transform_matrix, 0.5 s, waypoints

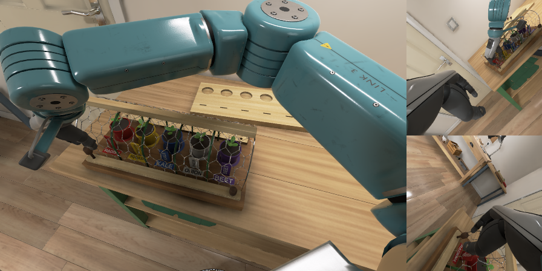R 505 141 102, 15 -14 -98, 61 79 -2, 15, tips 15 26 124, 15 68 125, 7 43 72. L 448 382 238, 0 0 -100, -77 64 0, 15, tips 15 -25 124, 15 -68 125, 6 -43 74. Base. Head -20 50. Camera 201 -26 401, 60 -22 -77, -34 -94 0
right matrix: -0.777 0.611 0.148 0.505 0.596 0.791 -0.136 0.141 -0.200 -0.018 -0.980 0.102; gripper: 0.015; thumb: 0.015 0.026 0.124; index: 0.015 0.068 0.125; middle: 0.007 0.043 0.072
left matrix: -0.643 -0.766 -0.001 0.448 -0.766 0.643 0.003 0.382 -0.001 0.003 -1.000 0.238; gripper: 0.015; thumb: 0.015 -0.025 0.124; index: 0.015 -0.068 0.125; middle: 0.006 -0.043 0.074
base: 0.000 0.000 0.000
head: -0.350 0.874

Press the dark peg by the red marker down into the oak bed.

right matrix: -0.749 0.648 0.140 0.497 0.639 0.761 -0.109 0.131 -0.177 0.008 -0.984 0.103; middle: 0.007 0.043 0.073
left matrix: -0.642 -0.766 -0.002 0.448 -0.766 0.642 0.003 0.382 -0.002 0.003 -1.000 0.238; gripper: 0.016; thumb: 0.016 -0.026 0.124; index: 0.016 -0.068 0.126
head: -0.348 0.874
